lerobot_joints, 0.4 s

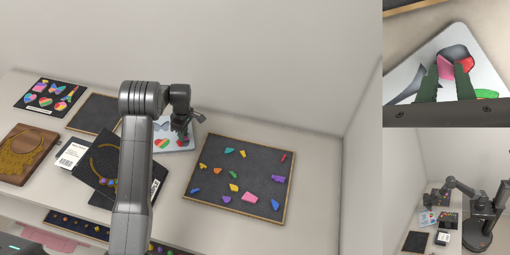R joints -12 62 59 0 59 111, 701 73 34, 0 0 -100, -99 16 0, 21. Torso joints 509. Base. Camera -178 -249 1084, 65 21 -73, 29 -96 -2
{"j1.pos": -12.3, "j2.pos": 61.9, "j3.pos": 58.9, "j4.pos": -0.1, "j5.pos": 59.2, "j6.pos": 111.4, "grip.pos": 20, "t1.pos": 508.7, "forward.pos": 0.0, "left.pos": 0.0, "turn_left.pos": 0.0}

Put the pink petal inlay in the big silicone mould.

{"j1.pos": -12.1, "j2.pos": 61.9, "j3.pos": 58.7, "j4.pos": 0.0, "j5.pos": 59.4, "j6.pos": 111.2, "grip.pos": 15, "t1.pos": 508.7, "forward.pos": -0.1, "left.pos": 0.1, "turn_left.pos": 0.0}
